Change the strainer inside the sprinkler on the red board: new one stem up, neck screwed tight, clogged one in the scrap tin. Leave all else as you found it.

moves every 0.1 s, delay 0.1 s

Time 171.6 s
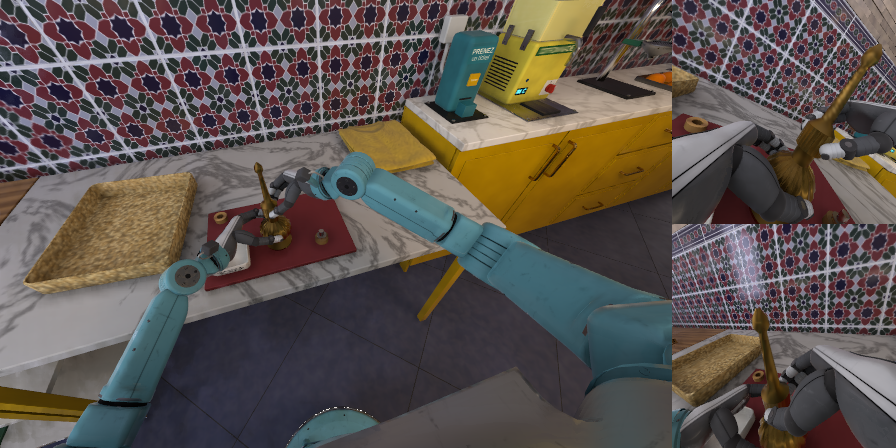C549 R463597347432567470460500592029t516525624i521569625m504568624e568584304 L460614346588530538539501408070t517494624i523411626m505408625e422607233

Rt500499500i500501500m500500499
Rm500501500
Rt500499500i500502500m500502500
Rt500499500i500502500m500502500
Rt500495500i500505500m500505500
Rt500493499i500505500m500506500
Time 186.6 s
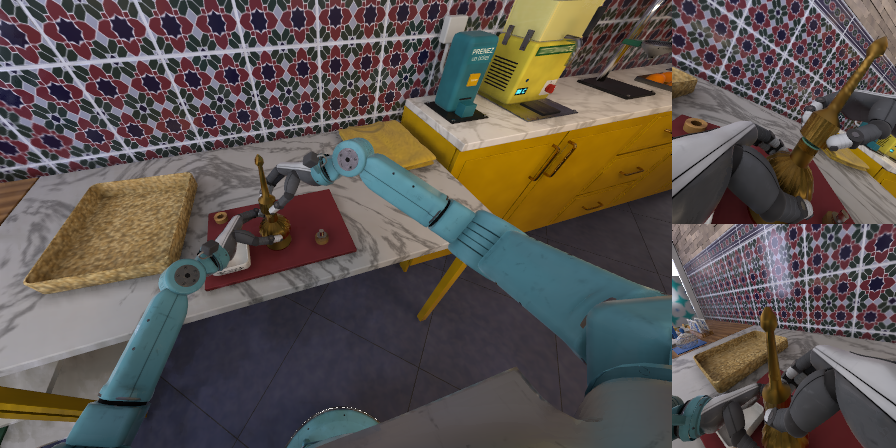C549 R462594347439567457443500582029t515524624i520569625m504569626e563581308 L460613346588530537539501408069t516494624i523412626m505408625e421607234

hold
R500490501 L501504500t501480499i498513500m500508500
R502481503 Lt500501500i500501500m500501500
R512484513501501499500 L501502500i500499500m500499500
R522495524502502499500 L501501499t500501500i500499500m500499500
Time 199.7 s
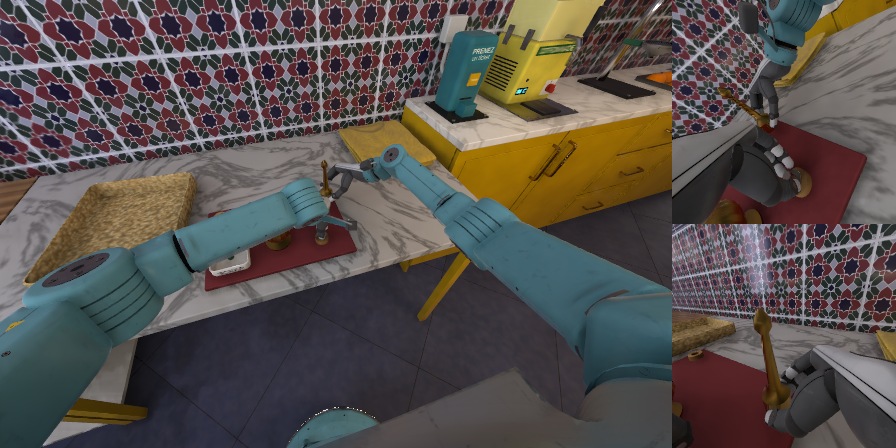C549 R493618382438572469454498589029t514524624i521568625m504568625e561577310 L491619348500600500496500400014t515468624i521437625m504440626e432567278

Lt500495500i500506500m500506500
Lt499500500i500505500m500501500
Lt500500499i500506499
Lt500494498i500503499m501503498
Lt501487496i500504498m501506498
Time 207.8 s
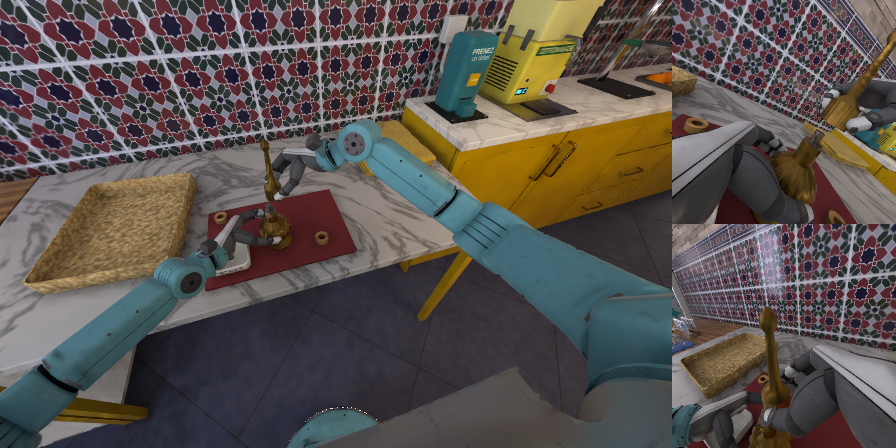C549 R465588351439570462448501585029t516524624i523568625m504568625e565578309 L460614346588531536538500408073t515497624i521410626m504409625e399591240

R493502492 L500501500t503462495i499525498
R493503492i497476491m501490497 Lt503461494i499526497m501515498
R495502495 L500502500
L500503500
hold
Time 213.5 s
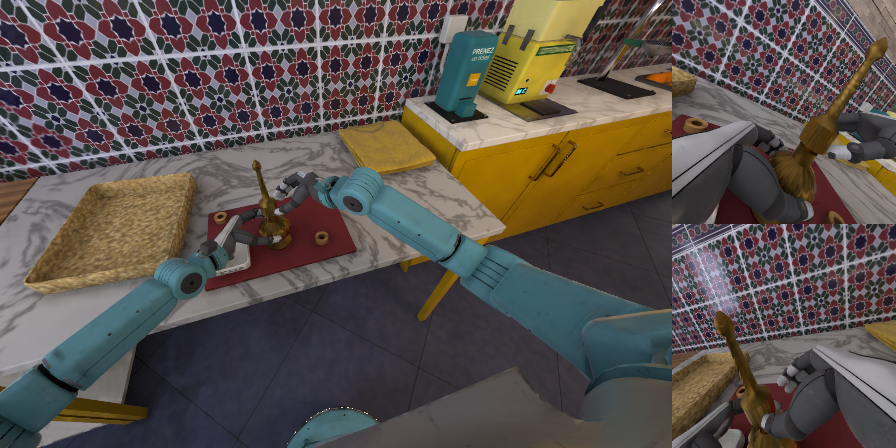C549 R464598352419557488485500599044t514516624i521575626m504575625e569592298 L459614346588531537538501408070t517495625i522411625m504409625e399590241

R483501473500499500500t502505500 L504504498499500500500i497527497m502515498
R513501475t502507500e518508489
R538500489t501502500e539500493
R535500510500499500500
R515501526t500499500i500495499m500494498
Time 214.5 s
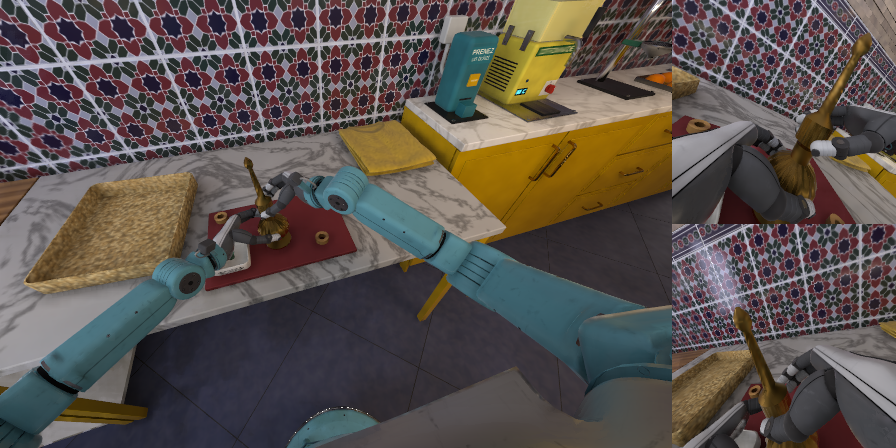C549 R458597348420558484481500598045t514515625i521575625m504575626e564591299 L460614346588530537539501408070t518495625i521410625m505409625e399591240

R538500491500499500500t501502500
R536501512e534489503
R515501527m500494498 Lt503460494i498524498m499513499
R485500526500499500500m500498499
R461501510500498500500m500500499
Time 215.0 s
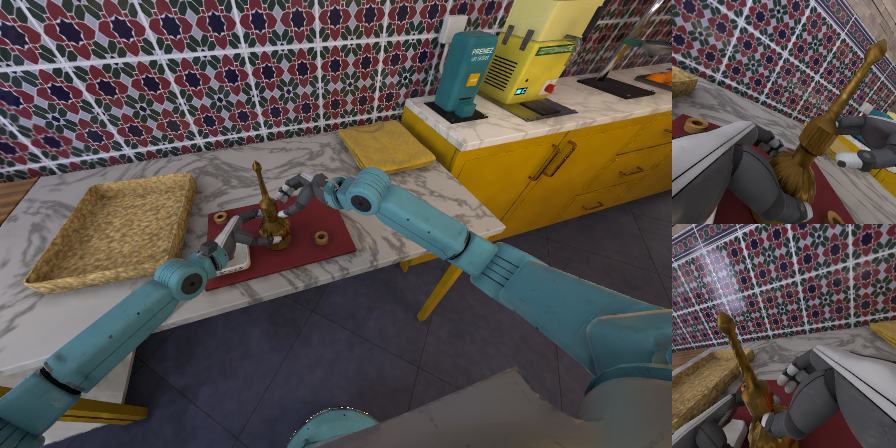C549 R468597351420557483480500598041t515519625i521575625m504575625e573590298 L460614346588530537539501408070t515496625i522412625m505410625e399592240

R465500488m500501500
R484503471
R513501476500500500500t501505500 Lt498463493i498527497m501515498
R538500492500499500500
R535501513t500501500
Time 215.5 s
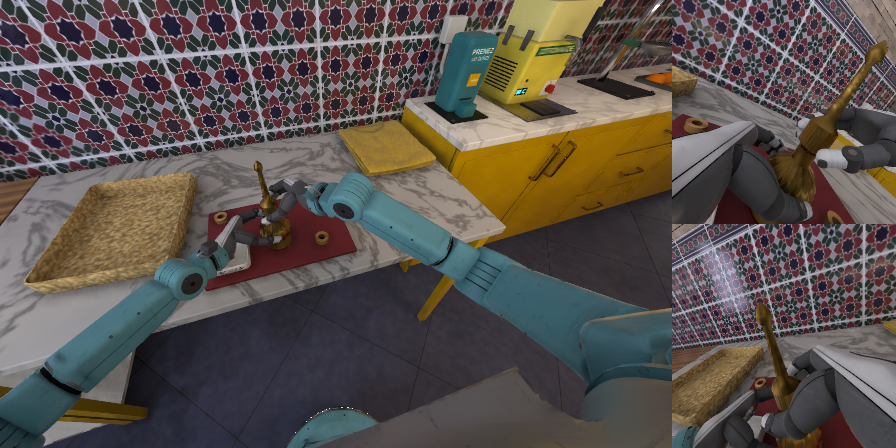C549 R462597344420557481477500597046t515518625i521578625m504581626e567592298 L460614346588530537538501408070t514496624i522412625m506409625e400592240

R515502528t500499500m500494499e510485512
R485500525500499500500t500499500m500498500
R462500509
R465500487500499500500
R484503471500499500500t501504500
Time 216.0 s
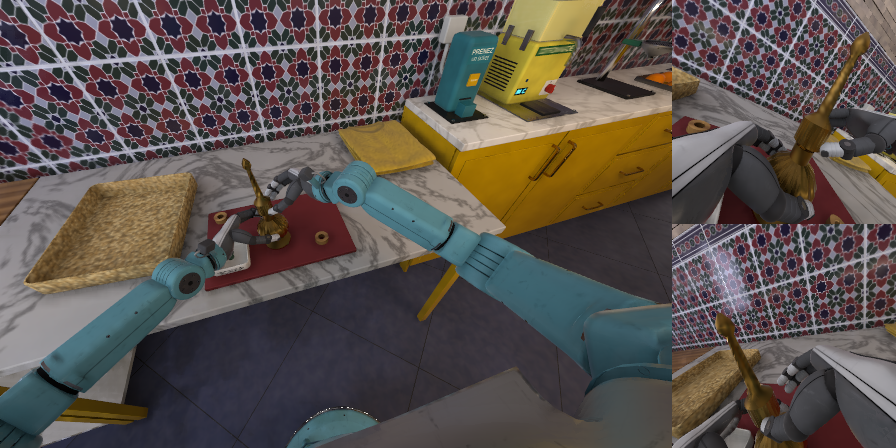C549 R460597351421557479475500597047t514513625i521575625m504575625e567588302 L458613346588530538539501408070t518495624i521410625m505409625e399591240

R514502477t501506500
R539500493500499500500t500502500m500501500
R535501514m500496499
R513502528m500494499
R484499525500499500500m500498500
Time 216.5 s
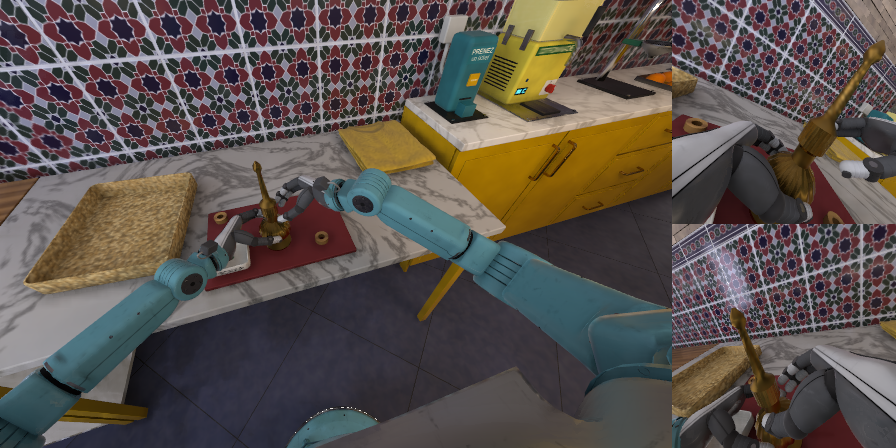C549 R469598348421557478474500596042t515519625i521576625m504576625e574590298 L460614346588530537539501408070t515496624i521412625m506410625e399592240

R461500507500498500500m499500500 Lt503461494i498524498m499514499
R466500486m500501500
R486503470t502503500e497510492
R515502477500500500500t502505500 Lt499463494i499527497m500515498
R539501494500499500500t501501500
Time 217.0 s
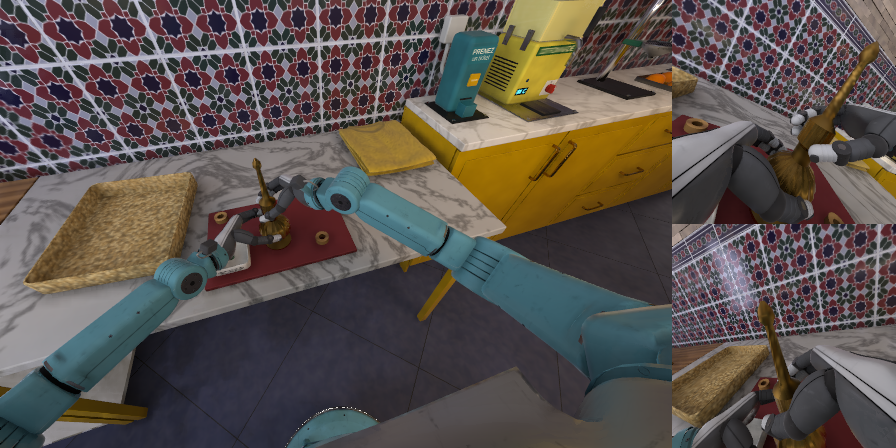C549 R459598344421557476472500596043t515518625i521575625m504577626e566589301 L460614346588530537539501408070t516495624i521411625m505409626e400591240

R534501515
R513502529m500493499 L497505501t504460494i498524498
R483500525500499500500m500498500
R461501506500498500500
R466500485m500501500
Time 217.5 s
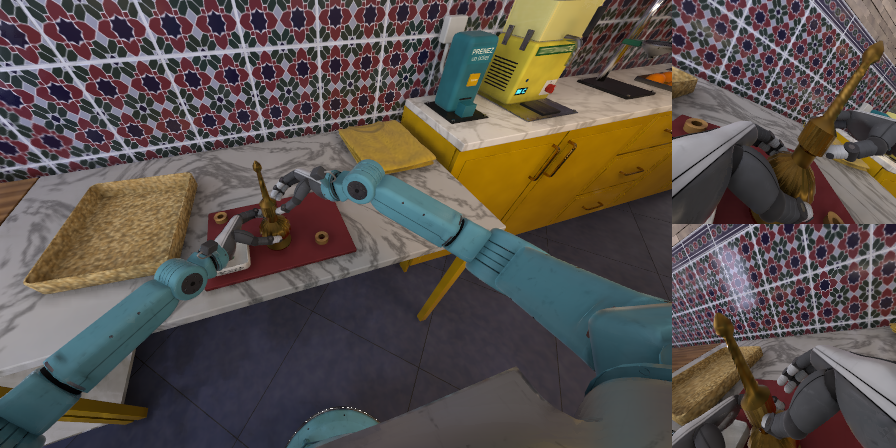C549 R464598352422557475470500595043t514517625i521575625m504575625e571586302 L459613346588530538539501408070t517496624i522412625m505410625e400592240

R487502470t501504500 Lt499462493
R516501477500500500500t501505500
R539500496500499500500t500502500
R534501516501499497500
R512501529501499494500m499493498e502481515
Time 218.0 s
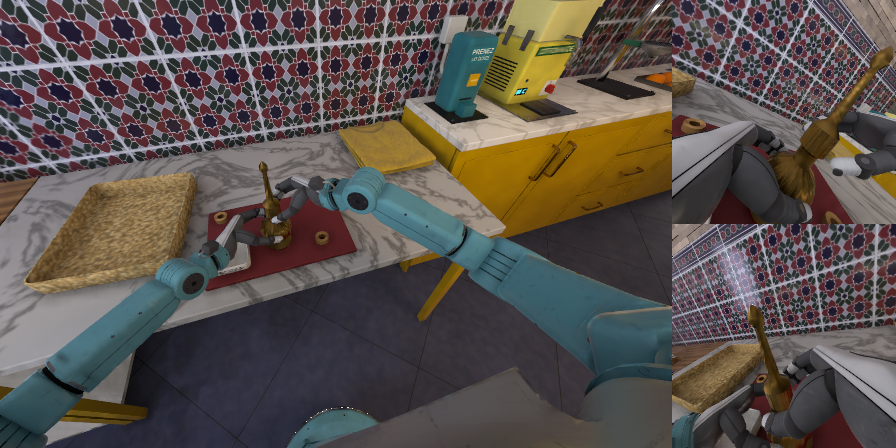C549 R467598345423558474468500595045t515519625i522580625m504578626e573588300 L460614346588530537539502408070t514496624i522412626m505410625e400592240

R489498520502499493500m500498499
R478497496503499492500t500499500
R481498484502499494500
Rt501500500
R498500498
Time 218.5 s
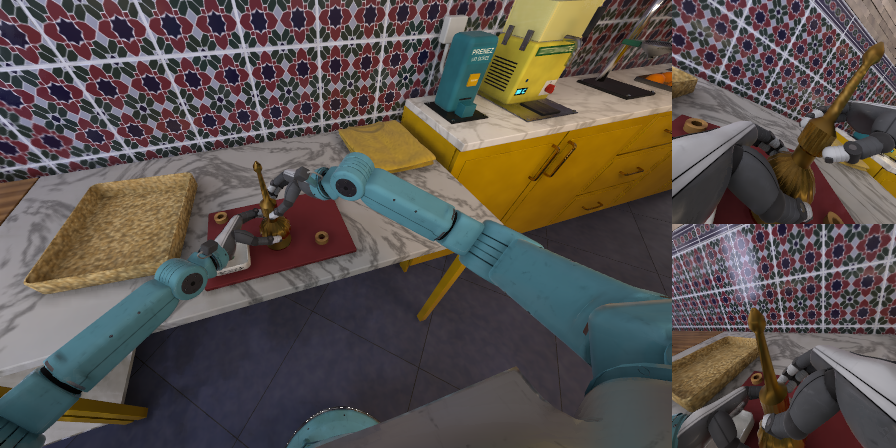C549 R462597348430567475466500594042t515518625i521575625m504575625e568583305 L460614346588530537539501408070t515496624i522412626m505409625e400591240

R500500500
hold
R510502498499500504500
R526504494497500510500
R524504504496499510500 Lt504461494
R505503521i500498500
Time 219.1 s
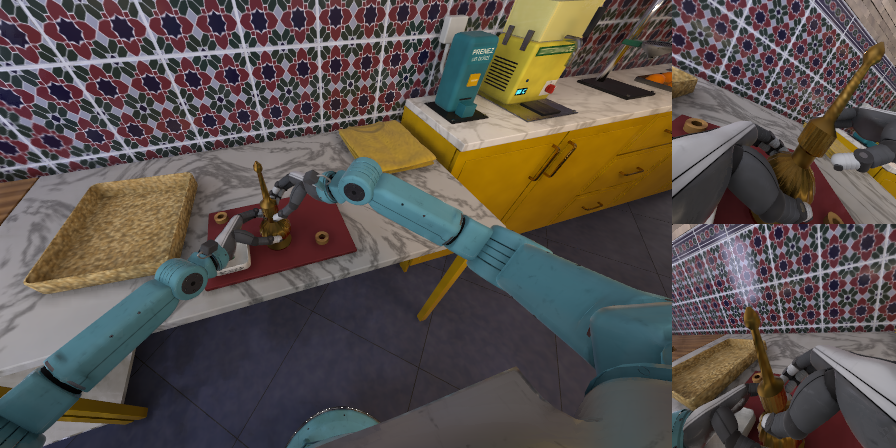C549 R467598346426561474466500594043t515518625i521577625m504575625e574585302 L460614346588530537539501408070t515496624i522412626m505410625e400591240

R479501522
R459500504
R467500483500500500500
R489503469
R518501478501500500500t501505499
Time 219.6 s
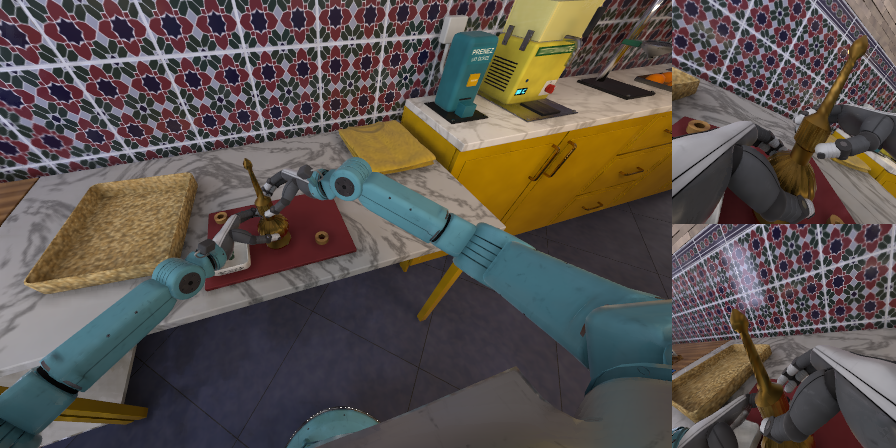C549 R458598349424557471465501594045t514515625i521575625m504575625e566585304 L459614346588530537539501408070t518495624i522411626m504409625e399591240

R539500497t500501500e538495495
R533501517500499500500m499495499
R511502529m499493499
R482500523i499496500m500498500
R460500504i500499500
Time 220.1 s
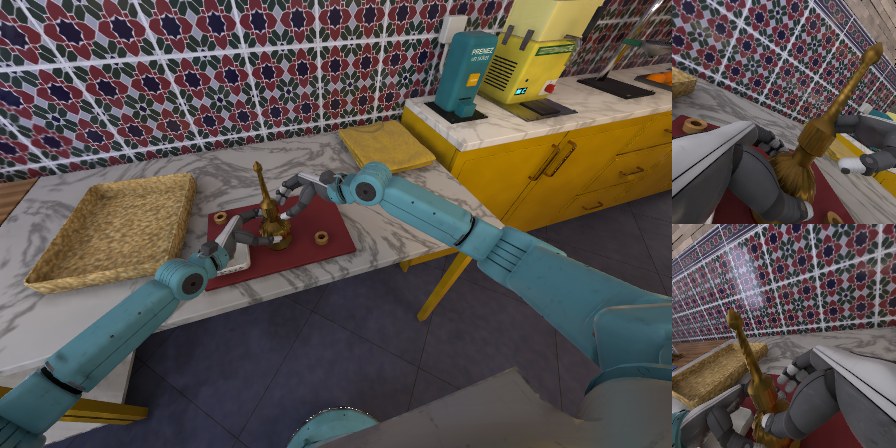C549 R468598350424557471464500593043t515518625i521576625m504575625e575584303 L460614346588530537539502408070t516496624i522412626m505409625e399592240

R467500483500500500500m500501500
R489502470t501504500 Lt499462493
R519501479500500500500t501505500
R540500498t501501500
R533502518m500495499
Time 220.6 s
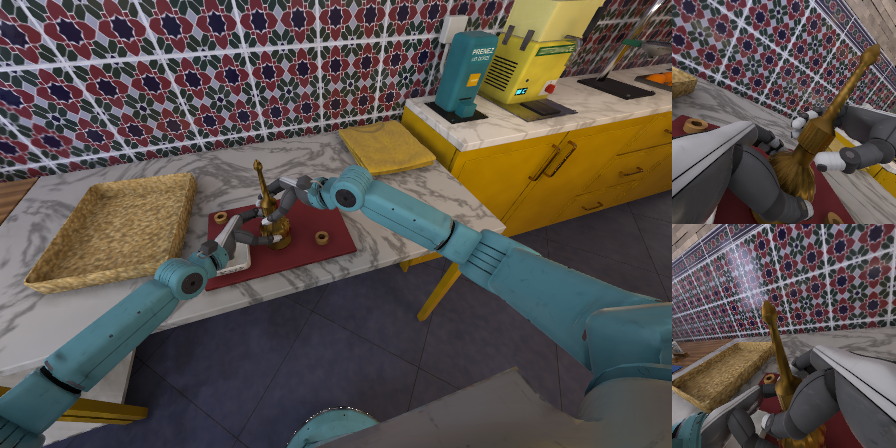C549 R461598344424557470463500593044t515518625i521575625m504580626e570587302 L460614346588530537538501408070t515495624i522412626m505409625e400591240

R510502530499499499500m500493499
R481500523500499500500i499496500m500498500
R460500503500499500500i500499500e466497509
R468501482
R490502469t501504500
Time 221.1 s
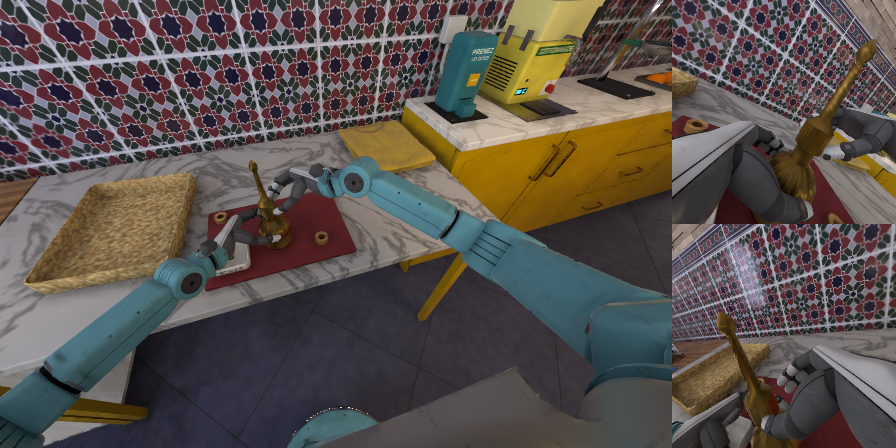C549 R461598352424557468462500592045t514514625i521575626m504575625e567583306 L459613347588530538539501408069t517495624i522412626m504409625e399591240

R518501479t501505500
R539500499500500500500t500502500
R533501519500499500500
R511502530m500493498
R481500522
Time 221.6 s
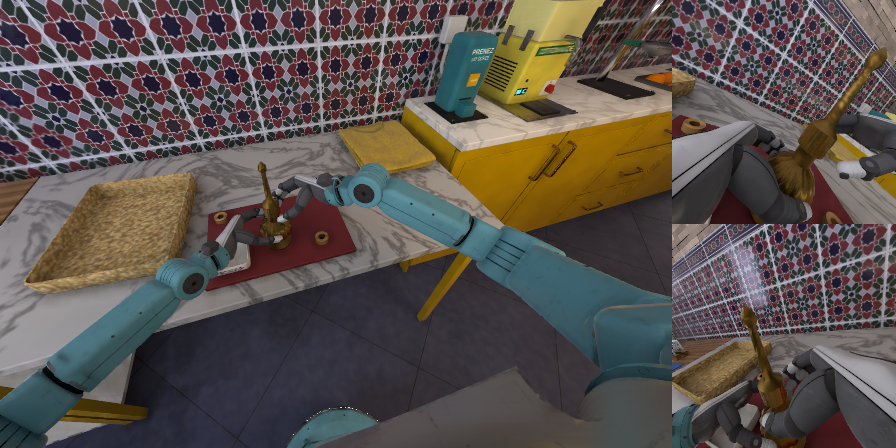C549 R468598347425557468461500592044t515519625i522579626m504577626e576584303 L460614346588530537539502408070t515495624i523412626m505409625e400592240

R460500502500499500500m500500499 Lt504461494i497524497m500514498
R468500482m500501500
R490503470e504508494
R519501479 Lt500463494i498526497m501515498
R539500499500500500500
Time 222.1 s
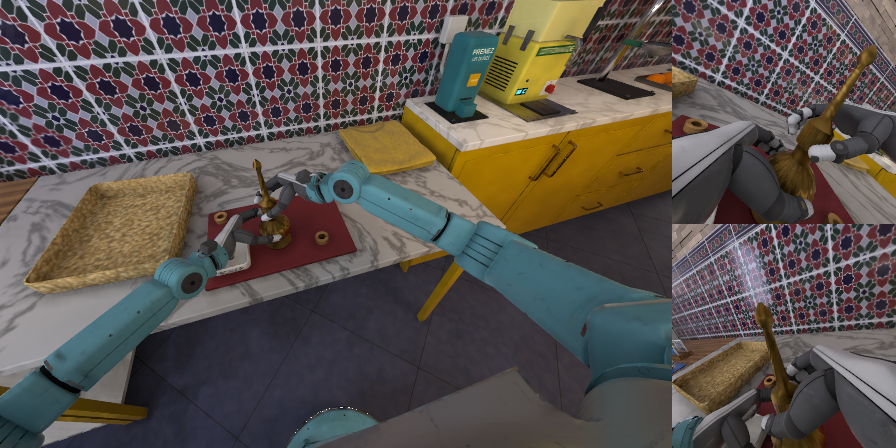C549 R458598345425557467460500592042t515518625i521575625m504575625e568584305 L460614346588530537539501408069t517495624i522411626m504409625e400591240

R532501519m500495499
R510502530499499499500m499492499
R481500522m500498500 Lt503460494i497523498
R460501502500499500500t500499500
R468501482
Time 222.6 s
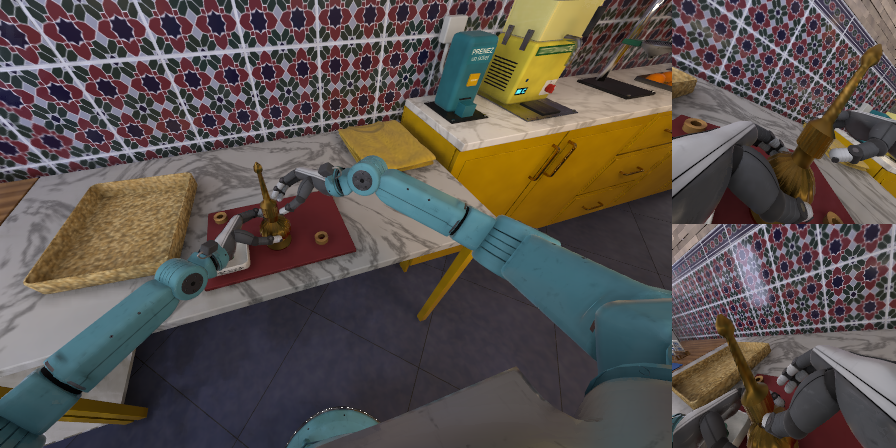C549 R465598352425557466459500591041t515519625i522575625m504575625e571581306 L460614346588530537539501408070t515496624i522413625m505410625e400592240

R490503469t501504500
R519501479 Lt500463493i498526497
R540500500500500500500
R533501520
R509502531499499500500m499493498
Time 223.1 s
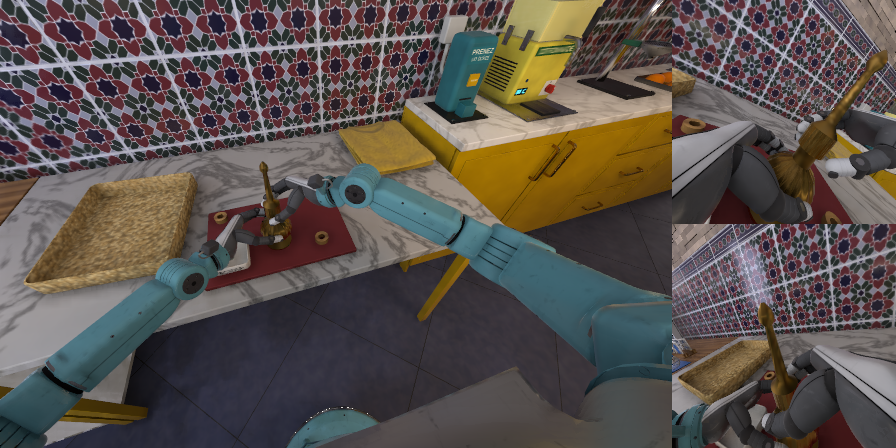C549 R465598345425557466459499591047t515519625i522580626m505581627e574583304 L461613346588530537538502408070t514496624i523413626m506409625e400592240

R480500522500499500500t500499500e475491512
R460500501m500499500
R468500481m500501501
R491502469500500500500t502504500
R520501480
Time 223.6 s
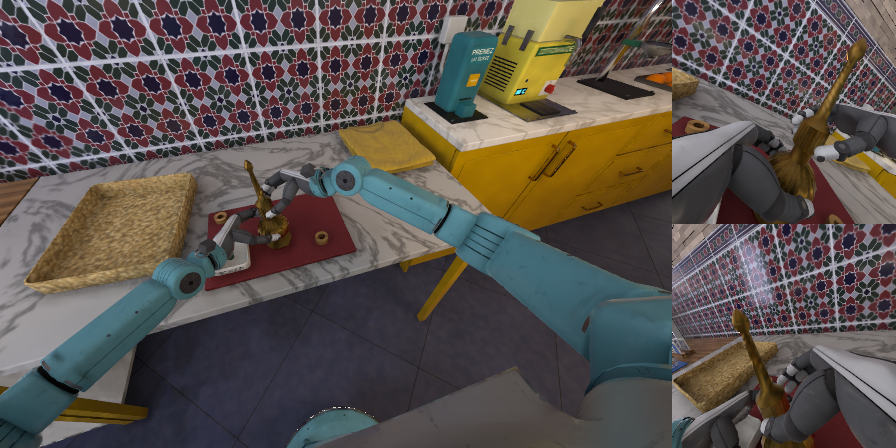C549 R458598349426558465457500590046t514514625i521575625m504575625e566581307 L459614346588530537539501408069t517495624i522412625m505409625e399591240

R540501500500499500500
R532502520m500495498
R509503531m500492498
R480499522m500497499
R460500500m499500500
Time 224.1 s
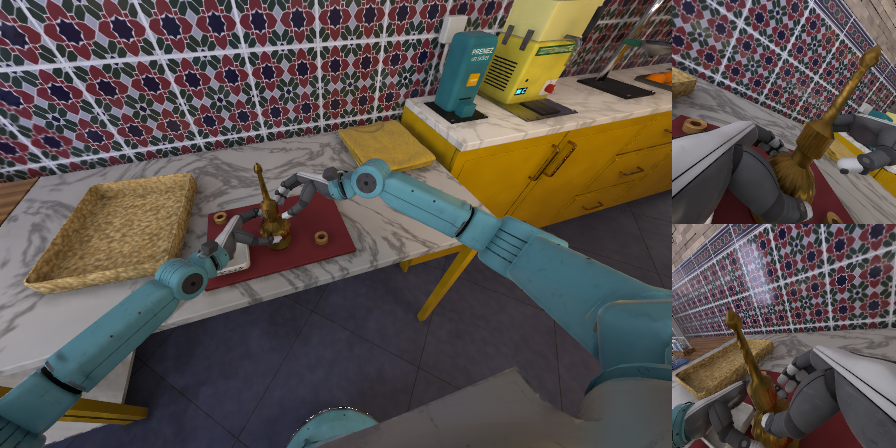C549 R468599351426557464456500590042t515518625i522576625m504575625e574581306 L460614346588530537539502408069t515496624i522413625m505409625e399592240

R468501480500499500500m500501500e482502502
R490504467 Lt501461494i499524498m500513499
R518503480
R540500501
R532501520m500495499
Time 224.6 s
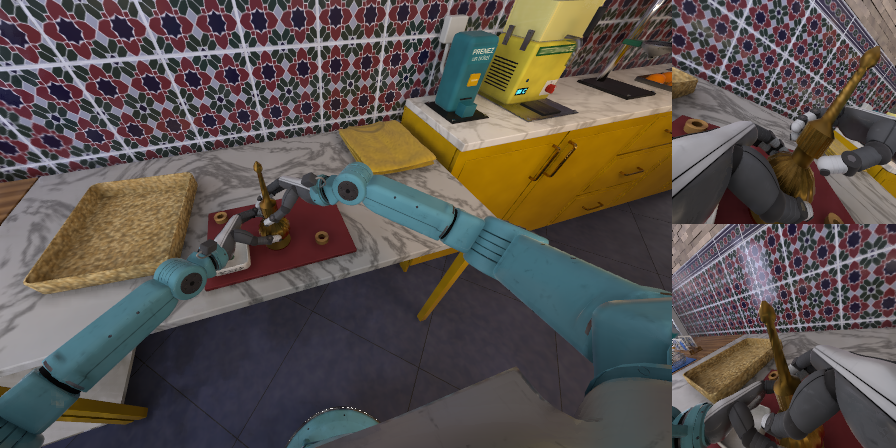C549 R461599344427557463455500589044t515518625i522576626m504580626e571582306 L460613346588530537538501408069t515496624i523413626m505409625e400591240

R509503532m499492499 Lt505460494
R479500521500499500500
R461500500m500499500
R469500480501500498500m500501500
R490502467502500495500t502502500 Lt500461493
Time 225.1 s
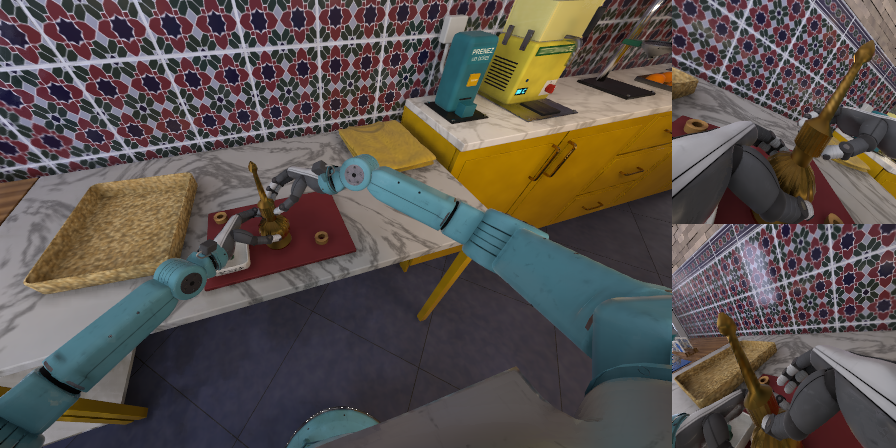C549 R461598352427557463454500589043t513517624i521575625m504574625e567579308 L459613346588530538539501408069t518495624i523413626m505409625e399591240

R508499481504500493500
R514497504504500493500e509488506
R509497514502499495500m500497499 Lt503462494m499515498
R505499510501500497500m500496499
hold
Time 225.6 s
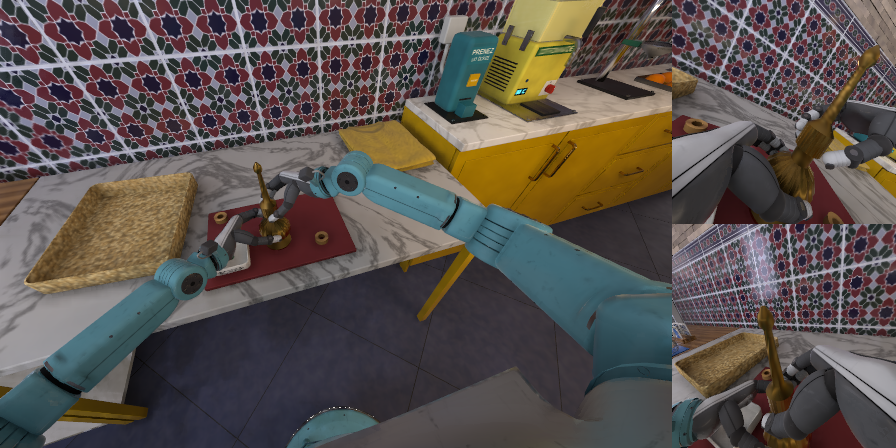C549 R462598347434566465454500589042t515518624i522575625m504576626e570577309 L460614346588530537539501408069t516494624i524412626m505408625e400592240

Rm501500500
Rm500499500
Rt500505500i500495500m500495500 Lt504462493i497524497
R499500502
Rt500505500i500495500m500495500
Rt500501500i500501500m500495500
